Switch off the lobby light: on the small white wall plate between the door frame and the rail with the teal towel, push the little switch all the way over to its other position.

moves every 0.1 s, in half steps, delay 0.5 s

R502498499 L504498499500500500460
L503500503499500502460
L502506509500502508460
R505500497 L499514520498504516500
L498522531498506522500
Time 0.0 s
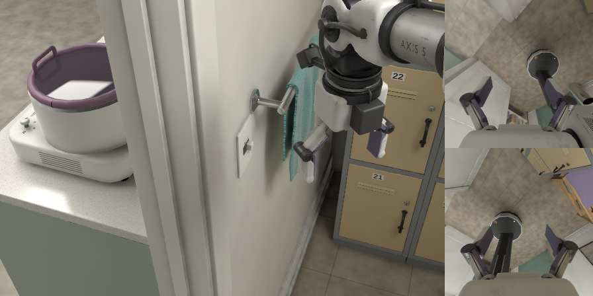C541 R673660501500600500592500539096e702577433 L534623385500600500592500538096e563553312

L496528538497508526460
L495532544496508530460
L492534546495508534460
L492536546495508534460
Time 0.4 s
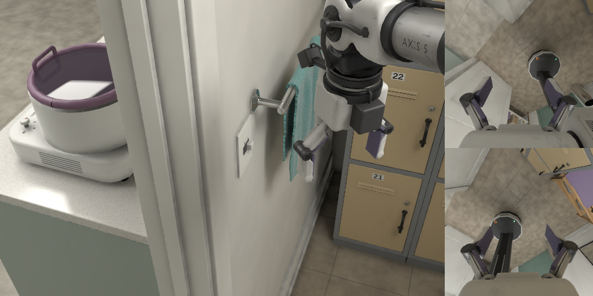C541 R673660501500600500592500539096e702577433 L533624386497600499593503538096e564553313

L492536546497510534500
L494536546497510534500
L494536548495510534500
L496538548495510534500
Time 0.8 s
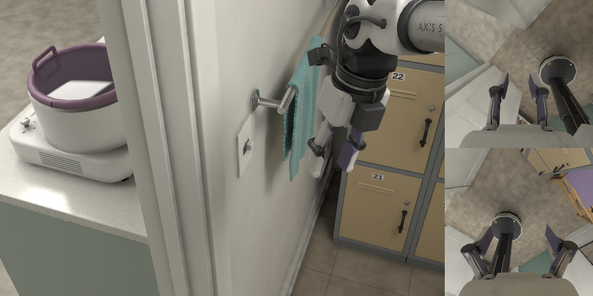C541 R674660501500600500592500539096e703577433 L532630394479598496592521533029e569550324

L495540550496512532500
L495540550496512530500
L496540548496512530500
L496540548496512530500
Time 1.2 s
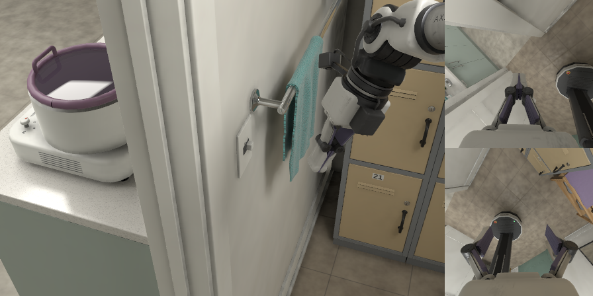C541 R674660501500600500592500539096e702577433 L530637403458590495587542526000e576549339

L498538547499514529500
L498538547499514527500
L496538547499514527500
L496538548497514526500
